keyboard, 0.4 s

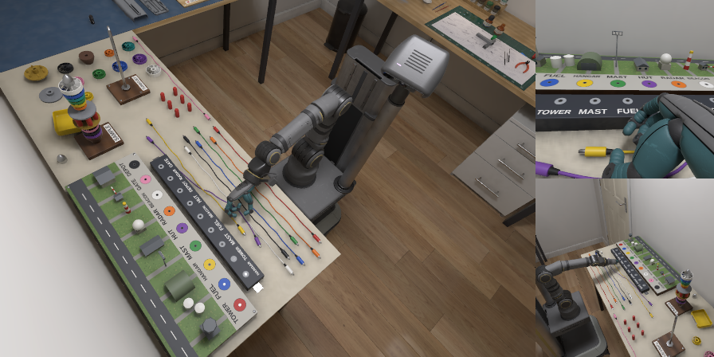R 38 949 457, 16 76 -63, -97 0 -25, 11, tips 14 22 91, 14 55 92, 5 37 62. Base. Camera 987, 11 84 53, 99 -13 0

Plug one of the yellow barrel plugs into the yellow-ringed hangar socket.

> d1 f4 s4 x2 thumb 0 3 0 middle 0 1 1
